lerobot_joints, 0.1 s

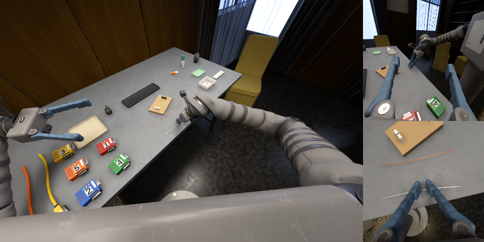R joints 54 35 -69 119 -164 93 11, 511 -37 879, 41 30 -86, 60 -80 0, 12. L joints -4 42 31 116 -82 108 -94, 365 294 1110, 14 -99 -7, -99 -13 -8, 124. Camera 94 -6 1418, 60 -5 -80, -9 -100 0
{"right_j1.pos": 54.0, "right_j2.pos": 34.6, "right_j3.pos": -69.4, "right_j4.pos": 118.8, "right_j5.pos": -163.7, "right_j6.pos": 93.5, "right_j7.pos": 11.1, "right_grip.pos": 10, "left_j1.pos": -3.9, "left_j2.pos": 41.8, "left_j3.pos": 30.8, "left_j4.pos": 115.7, "left_j5.pos": -82.2, "left_j6.pos": 108.0, "left_j7.pos": -93.5, "left_grip.pos": 100}

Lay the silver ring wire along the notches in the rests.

{"right_j1.pos": 54.5, "right_j2.pos": 35.1, "right_j3.pos": -70.0, "right_j4.pos": 118.4, "right_j5.pos": -161.9, "right_j6.pos": 92.1, "right_j7.pos": 9.5, "right_grip.pos": 10, "left_j1.pos": -4.1, "left_j2.pos": 42.6, "left_j3.pos": 30.3, "left_j4.pos": 118.6, "left_j5.pos": -84.9, "left_j6.pos": 105.0, "left_j7.pos": -86.7, "left_grip.pos": 68}
